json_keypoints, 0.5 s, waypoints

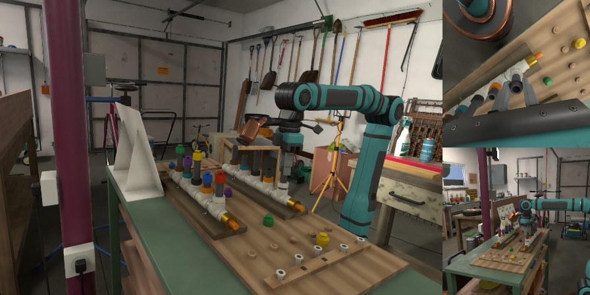R 518 -3 141, 0 0 -100, 43 90 0, 26. Camera 1125 526 376, -55 -80 -22, -83 55 6
{"arm": {"points": [517.8, -3.9, 261.1, 508.4, -24.0, 141.0, 527.8, 17.2, 141.2]}}

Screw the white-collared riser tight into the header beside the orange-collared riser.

{"arm": {"points": [517.3, -3.0, 260.1, 507.4, -2.3, 140.1, 528.0, -3.6, 140.2]}}
